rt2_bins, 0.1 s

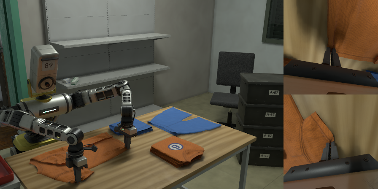R 590 -90 15, 0 0 -100, 100 0 0, 4. L 488 271 15, 0 0 -100, -100 0 0, 5. Base. Camera 1645 -608 778, -73 62 -30, 65 76 0

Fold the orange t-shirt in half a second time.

0 128 128 128 128 128 128 242 128 128 128 128 128 128 241 128 128 128
